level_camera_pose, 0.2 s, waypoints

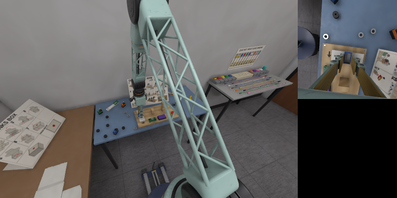R -80 769 666, 0 100 1, -31 -1 95, 29. Base. Camera 826, 0 66 75, 100 0 0
R480692416500600501469499595029 B500500500

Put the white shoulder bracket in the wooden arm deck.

R480693417499600502469498595000
